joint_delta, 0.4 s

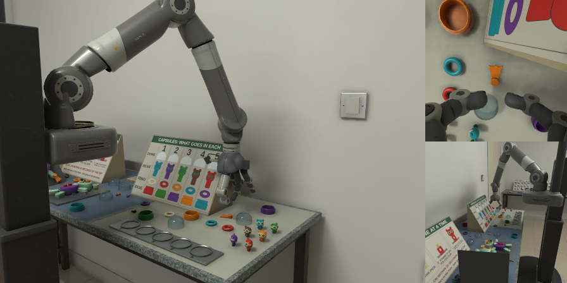R joints 24 46 -1 111 -5 27 -47, 513 -209 61, 0 0 -100, 97 23 0, 24, tips 0 -25 158, 30 125 157, 0 23 160, -30 125 157. Torso joints 854. Base. Camera -376 -929 441, 73 67 -15, 67 -74 1

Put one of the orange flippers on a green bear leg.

R501538502488507470508499t500500500i500500500m500500500r500500500 B500500500
